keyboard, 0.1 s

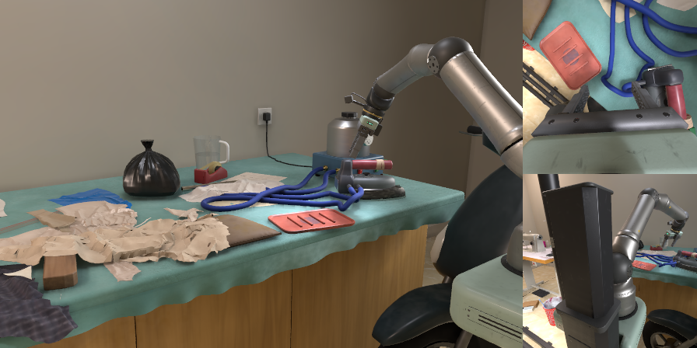R 295 279 1529, -39 92 4, 14 2 99, 79. Base. Camera 470, 0 22 97, 100 -1 0

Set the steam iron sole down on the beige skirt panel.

> d3 f2 w19 q1 j1
